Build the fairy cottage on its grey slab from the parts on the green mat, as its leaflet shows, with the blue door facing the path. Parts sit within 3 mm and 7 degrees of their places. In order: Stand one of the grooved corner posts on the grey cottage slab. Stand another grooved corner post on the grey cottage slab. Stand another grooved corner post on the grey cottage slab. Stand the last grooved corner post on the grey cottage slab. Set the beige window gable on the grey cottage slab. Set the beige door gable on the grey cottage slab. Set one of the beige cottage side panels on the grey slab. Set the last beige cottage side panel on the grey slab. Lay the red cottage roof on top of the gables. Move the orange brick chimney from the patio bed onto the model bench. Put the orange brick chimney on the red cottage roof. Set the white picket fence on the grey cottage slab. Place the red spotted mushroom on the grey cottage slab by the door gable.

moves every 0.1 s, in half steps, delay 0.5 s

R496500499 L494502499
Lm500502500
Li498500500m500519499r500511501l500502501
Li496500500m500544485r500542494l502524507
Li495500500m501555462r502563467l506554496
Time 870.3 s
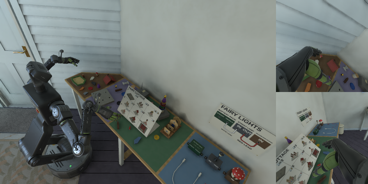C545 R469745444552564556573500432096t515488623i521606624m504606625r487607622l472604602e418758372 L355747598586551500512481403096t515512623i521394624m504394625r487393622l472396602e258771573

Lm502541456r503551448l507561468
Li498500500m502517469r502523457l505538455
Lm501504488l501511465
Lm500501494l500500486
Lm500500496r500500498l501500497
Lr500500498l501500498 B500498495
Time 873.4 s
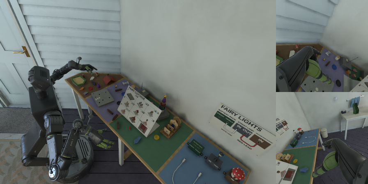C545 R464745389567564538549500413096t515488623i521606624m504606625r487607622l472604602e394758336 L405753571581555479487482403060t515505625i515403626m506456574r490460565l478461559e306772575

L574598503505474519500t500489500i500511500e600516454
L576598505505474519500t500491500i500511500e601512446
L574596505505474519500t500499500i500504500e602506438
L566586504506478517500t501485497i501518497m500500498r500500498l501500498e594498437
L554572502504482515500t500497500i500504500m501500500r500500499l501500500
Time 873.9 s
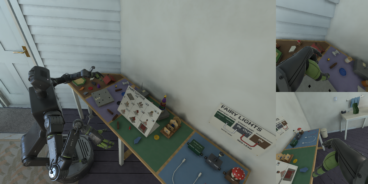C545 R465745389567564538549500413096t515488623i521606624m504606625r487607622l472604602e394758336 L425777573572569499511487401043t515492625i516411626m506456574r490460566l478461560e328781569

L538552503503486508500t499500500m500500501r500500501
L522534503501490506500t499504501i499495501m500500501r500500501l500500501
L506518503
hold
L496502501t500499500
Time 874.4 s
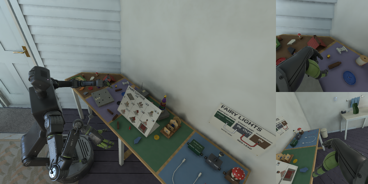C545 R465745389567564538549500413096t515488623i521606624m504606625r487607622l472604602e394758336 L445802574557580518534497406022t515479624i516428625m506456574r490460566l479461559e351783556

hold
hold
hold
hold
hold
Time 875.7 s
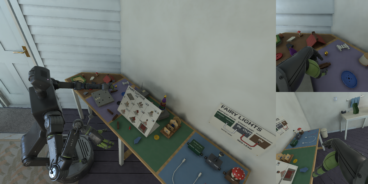C545 R464745389567564538549500413096t515488623i521606624m504606625r487607622l472604602e394758336 L450810575551583523541500409020t515477624i515429625m506456574r490460566l479461560e359783550

L496484499
L496478501
L496474501
L496476501
L498480500
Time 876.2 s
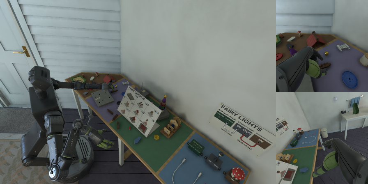C545 R464745389567564538549500413096t515488623i521606624m504606625r487607622l472604602e394758336 L450810575551583523541500409020t515477624i515429625m506456574r490460566l479461560e359783550

L498490500
hold
L496500501
hold
hold
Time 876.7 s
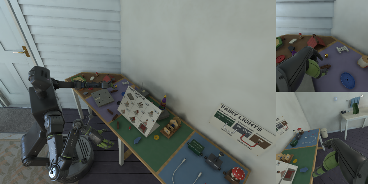C545 R464745389567564538549500413096t515488623i521606624m504606625r487607622l472604602e394758336 L450804575551583523541500409020t515477624i515429625m506456574r490460566l479461560e360781551

hold
R496496501 L496498501
R496484501e500484500 L496486499e513476496
R496466501e500468500 L496468499e513460496
R496452501e502456500 L498452502e513450492
R496448501e504452501 L496452501e514450490
R496452501e502454500 L496456499e514450490
R496456501e500456500 L496458499e514452490
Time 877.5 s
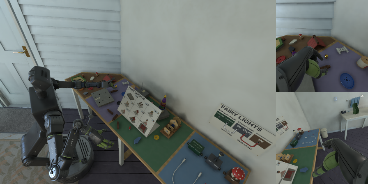C545 R464745389567564538549501413096t515488623i521606624m504606625r487607622l472604602e394758336 L450802575551583523541500409020t515477624i515429625m506456574r490460566l479461560e360780551

R496460501e498460500 L496462499e514454490
R496462501e496460499 L496462499e514454490
R496472501e490466499 L496472501e512458488
R496486501e490480499 L496488501e512472488
hold
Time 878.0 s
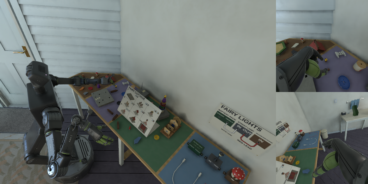C545 R464732389567564538549500413096t515488623i521606624m504606625r487607622l472604602e395747336 L450789575551583523541500409020t515477624i515429625m506456574r490460566l479461560e360769552

hold
hold
hold
L490514501500500502500
L484532498497500506500
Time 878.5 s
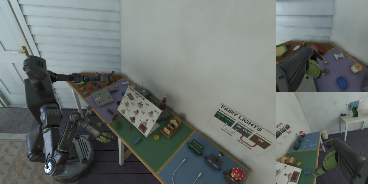C545 R464725389567564538549500413096t515488623i521606624m504606625r487607622l472604602e394738336 L450782575551583523541500409020t515477624i515429625m506456574r490460566l479461560e360760552

L472556496494500511500
L463576493492500515500
L457588492491500519500
L461586492491500517500
L468566495494500513500e502510488
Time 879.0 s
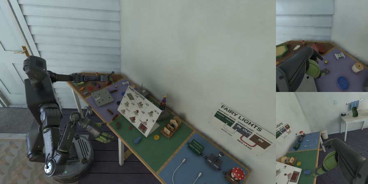C545 R464725389567564538549500413096t515488623i521606624m504606625r487607622l472604602e394738336 L449784575550584523541500409020t515477624i515429625m506456574r490460566l479461560e359760552

L478542497497500510500
L488518500
L494508499
hold
hold
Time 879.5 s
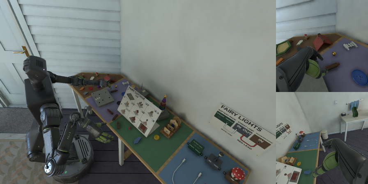C545 R464725389567564538549500413096t515488623i521606624m504606625r487607622l472604602e394738336 L440805572537591516541500409020t515477624i515429625m506456574r490460566l479461560e355767549

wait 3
L502508502498500500500
L507518505
L515532508
L519542509500500500500
L513544508
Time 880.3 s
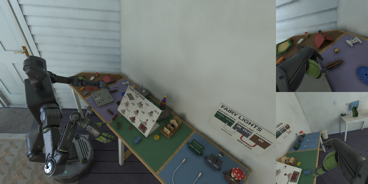C545 R464725389567564538549500413096t515488623i521606624m504606625r487607622l472604602e394738336 L438809572534593516541500409020t515477624i515429625m506456574r490460566l479461560e354768549

L507538505
L502526502
L498516500
hold
hold
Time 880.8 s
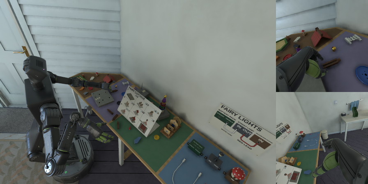C545 R464725389567564538549500413096t515488623i521606624m504606625r487607622l472604602e394738336 L442816574534593515541500409020t515477624i515429625m506456574r490460566l479461560e357768546

hold
Lt500495500i500505500
hold
Lt500495500i500505500
Lt500496500i500505500
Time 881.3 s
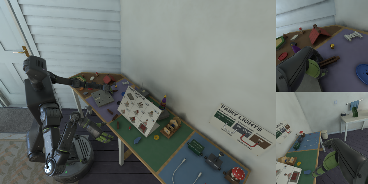C545 R464725389567564538549500413096t515488623i521606624m504606625r487607622l472604602e394738336 L443821574534593515541500409020t515477624i515429625m506456574r490460566l479461560e359769544

Lt500496500i500505500
Lt500496500i500506500
Lt500496500i501506500
Lt500498500i500502500
Lt500493498i501508497m500500499r500500499l500500499
Lt501484495i502516494m500500497r500500497l500500497
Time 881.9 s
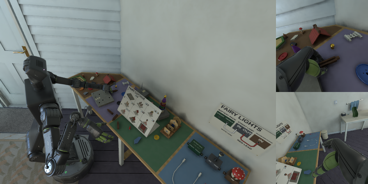C545 R464725389567564538549500413096t515488623i521606624m504606625r487607622l472604602e394738336 L443821574534593515541500409010t515471624i515435626m506457574r490460566l479461560e359769544

Lt502478492i504521491l501500497
Lm500500497r500500497
Lm500500497r500500497l501499498
Lt503479492i502520492m500500497l501500498
Lm500500497r500500497l500500498
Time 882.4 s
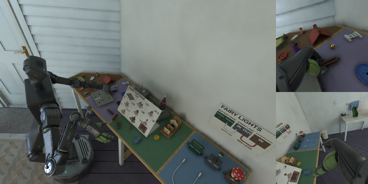C545 R464725389567564538549500413096t515488623i521606624m504606625r487607622l472604602e394738336 L443821574534593515541500409005t515469625i516440625m506456574r490460566l479461559e359769544

Lm500500497r500500497l500500498
hold
L496498501t504479493m500500497r500499497l500499498
L496494501
L496486501502502500500
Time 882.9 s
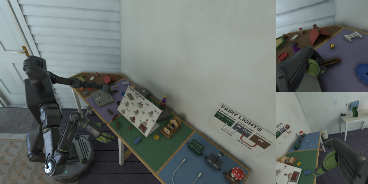C545 R464725389567564538549500413096t515488623i521606624m504606625r487607622l472604602e394738336 L443821574534593515541500409004t514467624i516441625m506456569r490460561l479460555e359769544

L494478499506508503500m500499498r500499499l500499499
L492472497511514508500
L491468495519522511500
L491466495524530514500t503479492r499499499
L487472494528536516500e491490521
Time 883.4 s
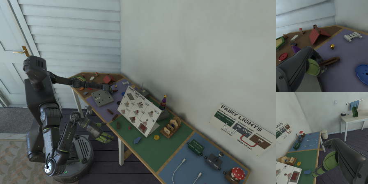C545 R464725389567564538549500413096t515488623i521606624m504606625r487607622l472604602e394738336 L443820574534593515541500409004t515467624i516441625m507456565r490459557l479459552e359769544

L487476494532540517500e488488525
L487478494532540517500
L487478494532540517500
L485480494532540517500
L485482494532540517500
